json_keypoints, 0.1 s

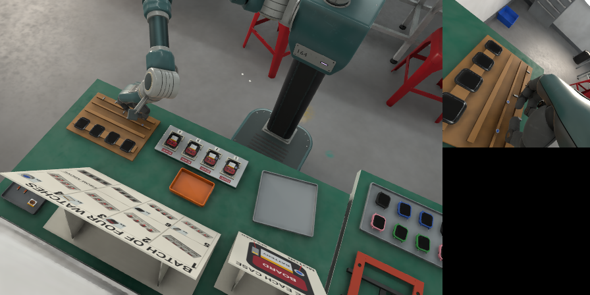R 535 -356 31, 0 1 -100, 6 -100 -1, 5, tips 18 32 107, 18 61 108, 6 44 74, -10 40 66, -21 39 60. Base. Camera 892 92 827, -45 -19 -87, -53 85 9
{"arm": {"points": [534.8, -357.5, 151.1, 534.2, -344.0, 31.2, 535.6, -369.0, 31.0], "thumb": [17.5, 32.4, 106.7], "index": [18.5, 61.3, 107.6], "middle": [5.8, 43.6, 74.3], "ring": [-9.5, 40.1, 66.2], "little": [-20.9, 39.4, 59.8]}, "base": [0.0, 0.0, 0.000]}

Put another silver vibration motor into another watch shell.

{"arm": {"points": [536.4, -375.8, 143.2, 535.8, -362.7, 23.3, 537.2, -387.6, 23.2], "thumb": [17.6, 32.5, 106.7], "index": [18.4, 61.3, 107.5], "middle": [5.7, 43.6, 74.4], "little": [-20.6, 39.4, 59.9]}, "base": [0.0, 0.1, 0.000]}
